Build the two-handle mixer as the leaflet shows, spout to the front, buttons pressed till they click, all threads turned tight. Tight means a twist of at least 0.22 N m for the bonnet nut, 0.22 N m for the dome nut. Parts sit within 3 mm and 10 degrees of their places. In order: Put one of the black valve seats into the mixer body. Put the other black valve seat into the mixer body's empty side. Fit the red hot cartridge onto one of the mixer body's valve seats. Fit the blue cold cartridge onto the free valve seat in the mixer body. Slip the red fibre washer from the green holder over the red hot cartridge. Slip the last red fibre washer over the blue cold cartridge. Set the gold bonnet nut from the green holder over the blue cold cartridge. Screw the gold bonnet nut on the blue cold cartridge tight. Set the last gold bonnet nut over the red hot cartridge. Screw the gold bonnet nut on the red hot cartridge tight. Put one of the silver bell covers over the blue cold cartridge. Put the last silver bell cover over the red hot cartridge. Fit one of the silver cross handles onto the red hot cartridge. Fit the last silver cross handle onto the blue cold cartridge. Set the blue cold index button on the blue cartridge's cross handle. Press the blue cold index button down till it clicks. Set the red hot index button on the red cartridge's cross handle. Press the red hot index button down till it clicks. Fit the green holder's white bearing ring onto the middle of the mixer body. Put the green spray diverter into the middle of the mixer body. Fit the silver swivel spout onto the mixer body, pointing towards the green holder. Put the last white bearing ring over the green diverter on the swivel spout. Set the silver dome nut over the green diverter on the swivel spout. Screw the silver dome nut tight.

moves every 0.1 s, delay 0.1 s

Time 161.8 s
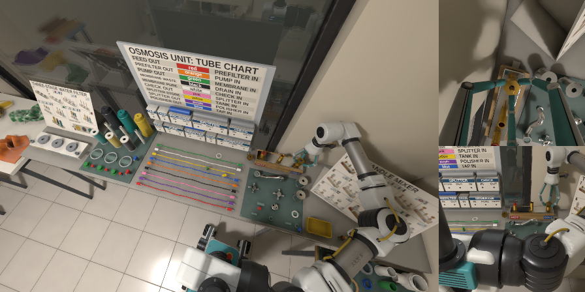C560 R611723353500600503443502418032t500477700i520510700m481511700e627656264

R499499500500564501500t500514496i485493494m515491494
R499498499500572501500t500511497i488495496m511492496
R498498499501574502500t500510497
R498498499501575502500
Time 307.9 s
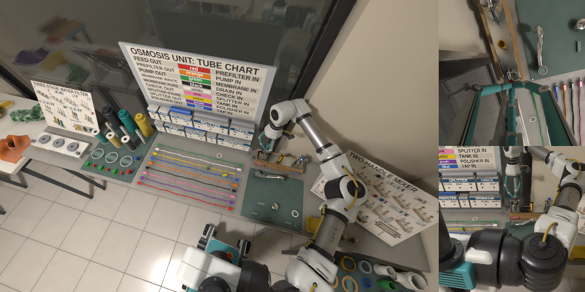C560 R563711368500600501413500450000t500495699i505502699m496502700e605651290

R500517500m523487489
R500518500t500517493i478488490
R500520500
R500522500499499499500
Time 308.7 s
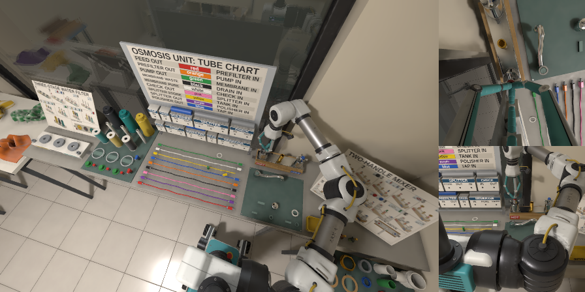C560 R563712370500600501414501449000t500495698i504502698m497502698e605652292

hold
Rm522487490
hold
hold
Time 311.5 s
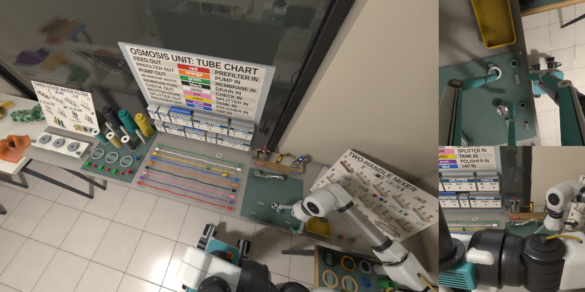C560 R584736283495600498415495448080t500453700i540523700m460524700e640662214

hold
R499500500
R499502500
R499504500500500501500
R498505500
R498505500
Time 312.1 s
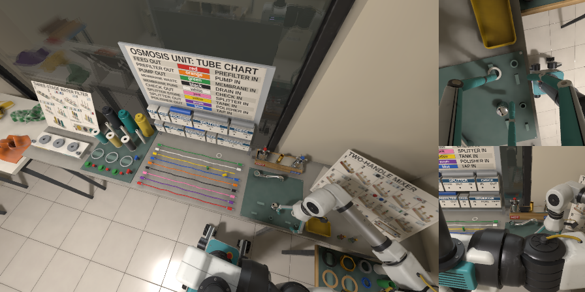C560 R584737283495600497415494447080t500453700i540523700m460524700e640663213

R498505500
R498505499
R499504499
R499503499
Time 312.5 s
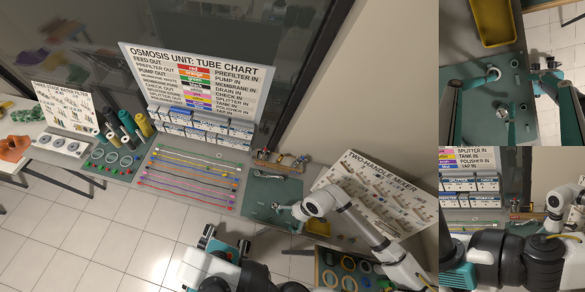C560 R584740283494600497415494447080t500453700i540523700m460524700e640663213

R499502500
R499502500
R498502500
R498503500
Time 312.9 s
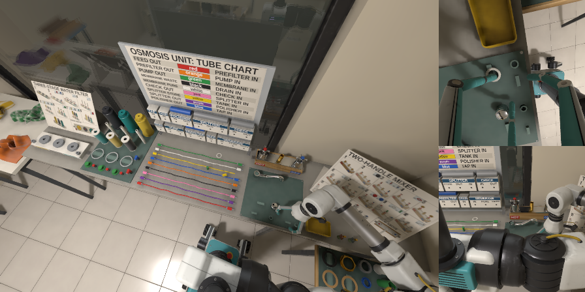C560 R584740283495600498415494448080t500454700i540523700m460524700e640664213

R498503499
R499499500
hold
hold
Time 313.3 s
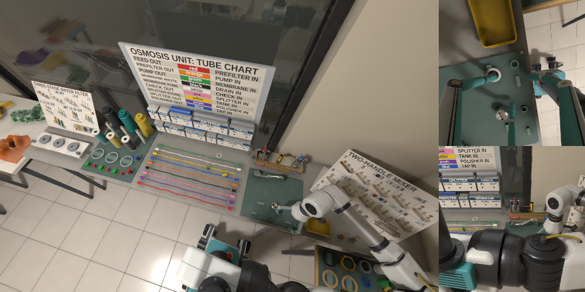C560 R585740283495600498415495448080t500454699i540523700m460524700e640664213

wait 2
R498499499
R497499499
R495499500
R493500500
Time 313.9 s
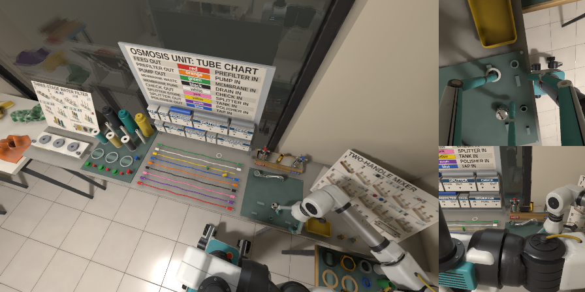C560 R584740283495600498415494448080t500453700i540523700m460524700e640664214

R492500501
R491501500
R492503500
R491504500
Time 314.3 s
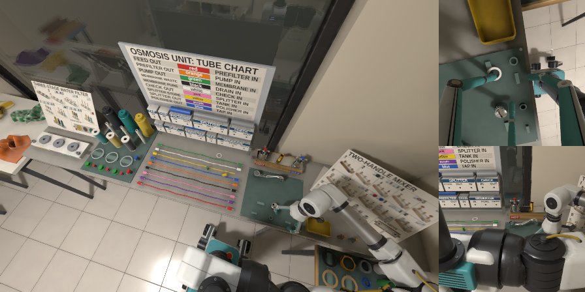C560 R582741283495600498415495448081t500452699i540523700m460524700e640664216

R490505500500499501500
R487505501t500502500
R483505502
R481502502
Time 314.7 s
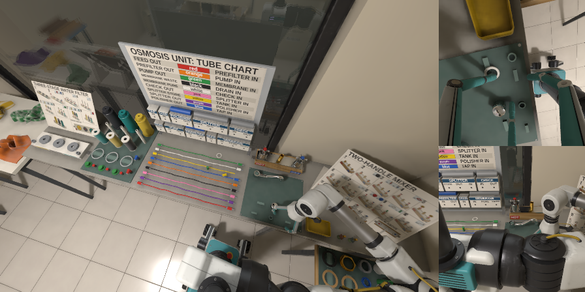C560 R578742284495600498415495447080t500454699i540523700m460524700e640665218

R480500501
R483499501
R489499501
hold
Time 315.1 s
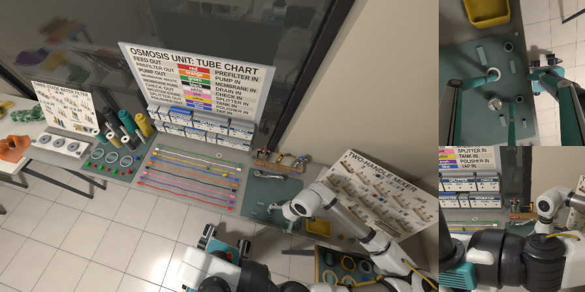C560 R574742284494600498415494447080t500454699i540523700m460524700e640666223

hold
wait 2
R499494499500501500500
R498489499500503500500
R498488498500506499500
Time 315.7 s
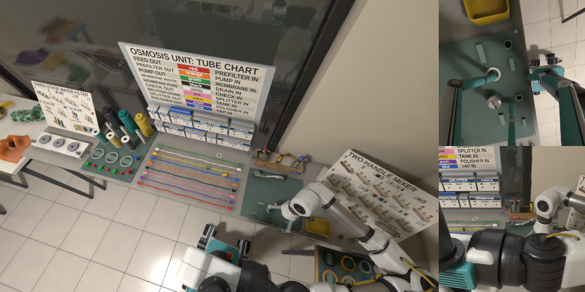C560 R573742284494600498415494447080t500454699i540523700m460524700e640666223

R497490496500511499500
R496492493500516499500
R495493490500521499500
R494493489500523499500
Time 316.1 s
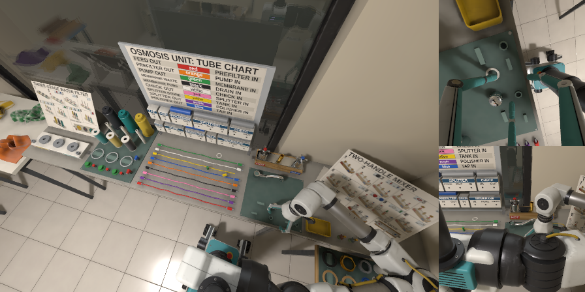C560 R573738283495600499408495462080t500454699i540523700m460524700e640665222

R494494490499523499500
R495495492499519499500
R497496495499514499500
R498498497500508499500
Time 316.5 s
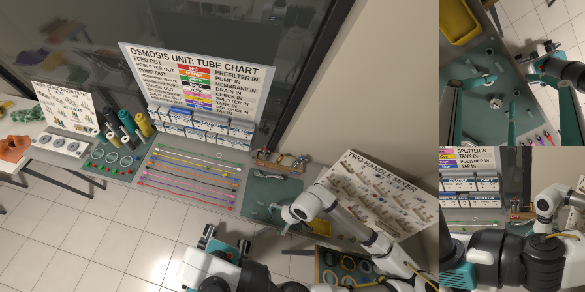C560 R572737280496600499401496483080t500454699i540523700m460524700e640665221

hold
R498499499
hold
hold
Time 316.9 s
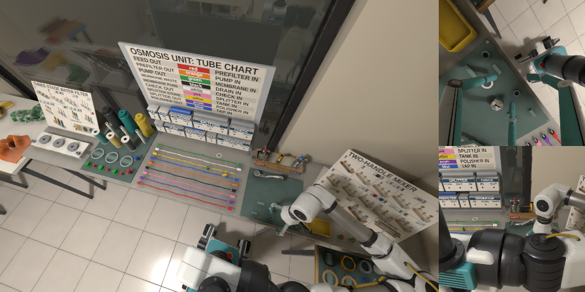C560 R572737280496600500401496487080t500454699i540523700m460524700e640665222

hold
Rt500497501i502501501m498501501
Rt500485503i513507503m488507503
Rt500469503i528516503m472516503
Rt500460500i536521499m464521499
Rt500467497i530517496m470517496
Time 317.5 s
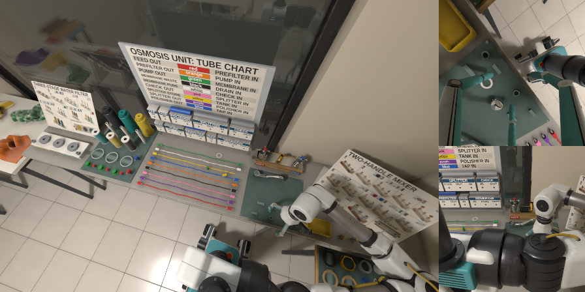C560 R572737280496600500401496487127t500430703i560535703m440535704e640665222

Rt500481497i517510497
hold
hold
hold
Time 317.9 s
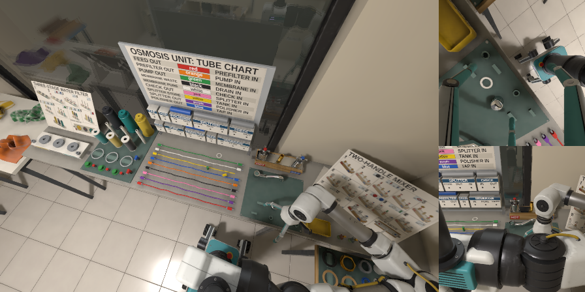C560 R572737280496600500401496487175t500403700i584548700m417548699e640665222

R499497500500502500500t500506500i495497500m505497500
R500496500500503500500t500511500i490494500m510494500
R501495501500505500500t500512500i490495500m511494500
R502494502500507500500t500511500i491495499m510494500
R504494504500509499500t500511500i491495500m510494500
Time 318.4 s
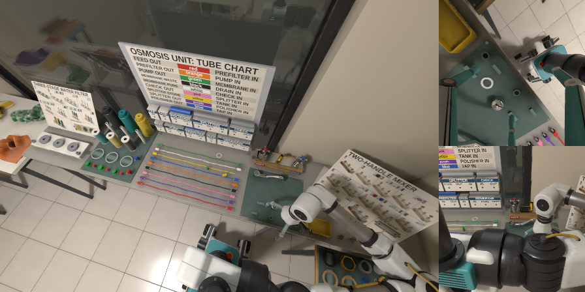C560 R572736280496600500401496490156t500416700i573543700m428542699e640665221

R505493505500511499500t500511500i491494500m510494500e501494495
R507494506500512499500t500511500i490494500m510494500
R507495507500513499500t500511500i490494500m511494500
R508496507500514499500t500511500i490495500m511494500
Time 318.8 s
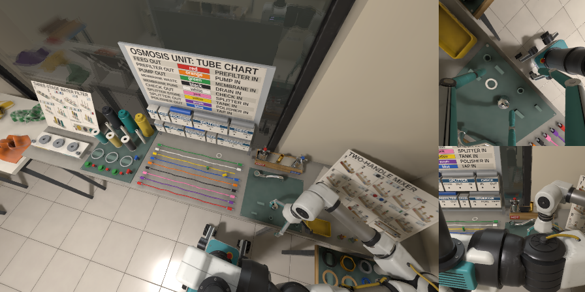C560 R574734281497600500400497502127t500430700i561535700m440534699e640663221

R508497508500514499500t500511500i490494500m511494500
R509498508500514499500t500511500i490494500m511494500
R509499508500513499500t500511500i490494500m510494500
R509500508500513499500t500511500i490494500m510494500
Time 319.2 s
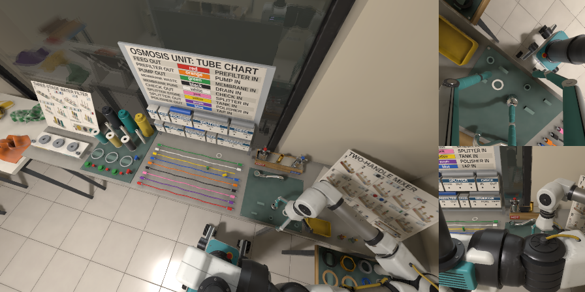C560 R578733284498600500402498520093t500446700i547527700m456526699e640663221

R509501508500514499500t500512499i490494500m510494491
R508503507500514499500t500512488i490494491m510494482
R508505507500513499500t500512478i489494481m510494472
R508507507500513499500t500512471i490494471m509495477
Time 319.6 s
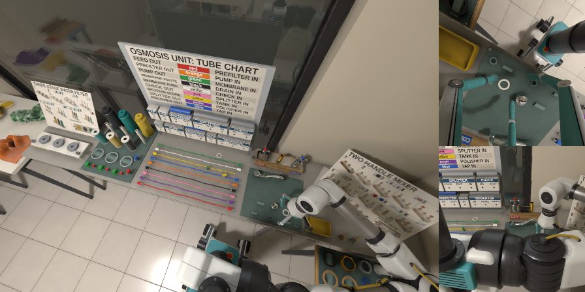C560 R581734287499600500406499535059t500463688i533519691m471517681e640663221

R507508507500512499500t500510480i491495477m503498487
R506511506500512499500t500504490i498499487m502498496
R505514505500511499500t500499500i501501500m501499499
R503517504500510499500t500500499i499500499
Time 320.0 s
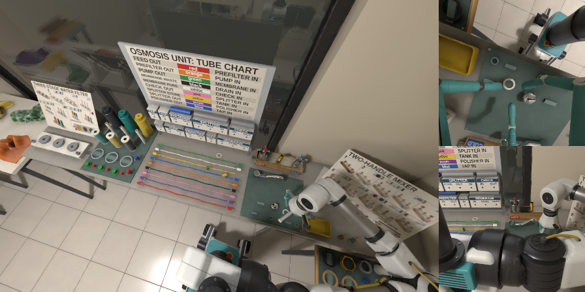C560 R584738289500600500412500547045t500471668i526515669m475514668e640665221

R502518502500507500500i498499499
R500515501500505500500t500502499
R500511500
R499506500
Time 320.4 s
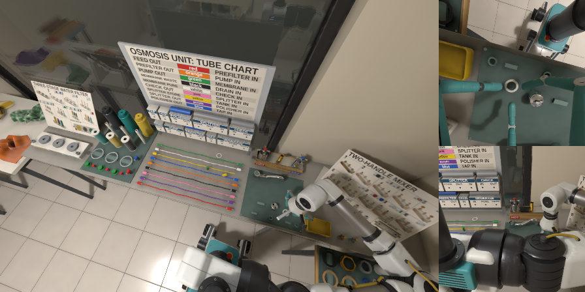C560 R585743290500600500415500553043t500472667i524514668m476513668e640666221

hold
hold
hold
hold
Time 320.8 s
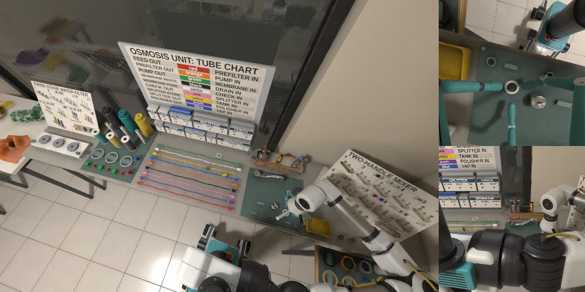C560 R585744290500600500415500553043t500472668i524514668m476513668e640667221

R498507499
R498515500
R498519500
R498516500
R499510500e500499498
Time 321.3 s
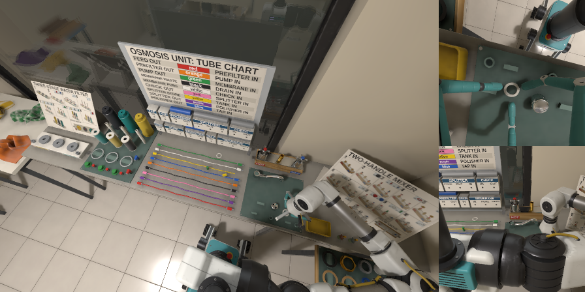C560 R584750290500600500415500553043t500472668i524514668m476513668e640669221

hold
hold
hold
R499501500500499500500
